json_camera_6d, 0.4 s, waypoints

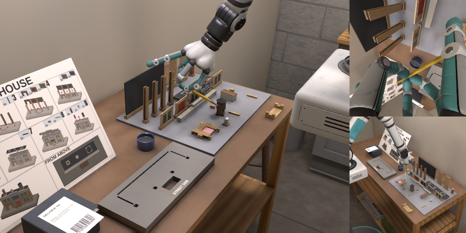R 10 -93 1235, -58 74 34, 20 53 -82, 3, tips 0 -8 132, 100 -32 140, 6 8 133, -6 8 133, -100 -33 140. Base. Camera 690, 4 -87 -49
{"arm": {"position": [0.010, -0.093, 1.235], "rotation": [0.789, 0.410, 0.457, 0.199, 0.534, -0.822], "gripper": 0.003, "thumb": [0.000, -0.008, 0.132], "index": [0.100, -0.032, 0.140], "middle": [0.006, 0.008, 0.133], "ring": [-0.006, 0.008, 0.133], "little": [-0.100, -0.033, 0.140]}, "base": [0.000, 0.000, 0.000]}

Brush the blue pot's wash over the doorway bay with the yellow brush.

{"arm": {"position": [-0.060, -0.103, 1.208], "rotation": [0.703, 0.645, 0.301, -0.024, 0.444, -0.896], "gripper": 0.000, "thumb": [0.000, -0.002, 0.127], "index": [0.100, -0.032, 0.140], "middle": [0.002, 0.003, 0.128], "ring": [-0.002, 0.002, 0.128], "little": [-0.100, -0.032, 0.140]}, "base": [0.000, 0.000, 0.000]}
